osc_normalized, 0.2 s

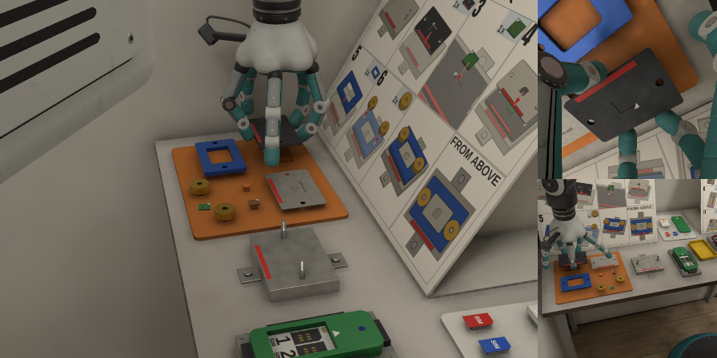R 702 43 51, 0 0 -100, 57 -82 0, 56, tips 0 -40 147, 78 -25 146, 20 28 147, -20 28 147, -111 -36 130. Camera -45 -233 427, 81 31 -50, 36 -93 -1

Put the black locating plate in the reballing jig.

[-0.187, -0.087, 0.049, 0.000, 0.000, 0.000, 0.47, 0.000, 0.000, 0.000, 0.000, 0.000, 0.000, 0.000, 0.000, 0.000, 0.000, 0.000, 0.000, 0.000, 0.000, 0.000]
